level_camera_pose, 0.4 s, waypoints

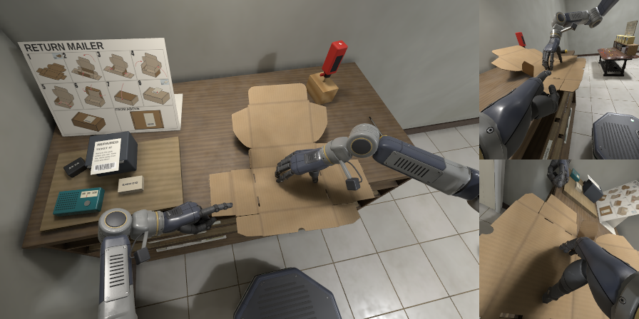R 198 636 292, 2 100 0, -100 2 5, 96, tips 15 -12 123, 21 106 124, 5 105 125, -13 107 122, -28 104 102. L -75 636 128, 56 80 -22, -70 31 -65, 0, tips 27 -84 88, 27 -143 97, 5 -41 64, -10 -37 58, -21 -38 54. Base. Camera 1473, 2 87 50, 100 -2 0
R550659323502600500400502505096t500500500i500500500m500500500r500500500l500500500 L481659282556580478430531435000t500500500i500500500m500500500r500500500l500500500 B500500500

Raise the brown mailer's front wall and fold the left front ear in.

R550661323504600499400504505096m499501501 L485669264572562469443528423000m500501501l501501501 B500499500
